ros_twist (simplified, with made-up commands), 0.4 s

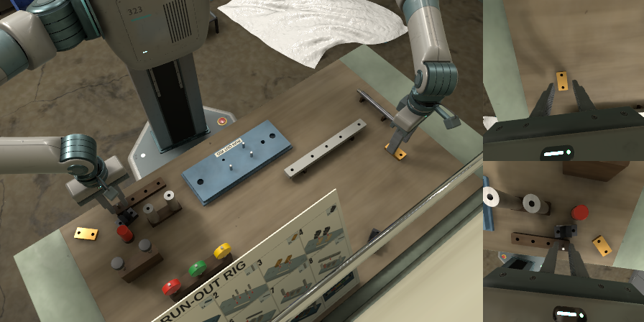R 428 -299 42, 0 0 -100, 16 -99 0, 26. L 626 455 59, 0 0 -100, 24 -97 0, 46. Base. Camera 959 -162 977, -46 20 -87, 45 89 -4

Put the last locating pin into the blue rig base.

right_twist: {linear: {x: 0.000, y: -0.002, z: 0.000}, angular: {x: 0.00, y: 0.00, z: 0.00}}
right_gripper: {position: 0.004}
left_twist: {linear: {x: 0.000, y: 0.000, z: 0.000}, angular: {x: 0.00, y: 0.00, z: 0.00}}
left_gripper: {position: 0.046}
cmd_vel: {linear: {x: 0.000, y: 0.000}, angular: {z: 0.000}}
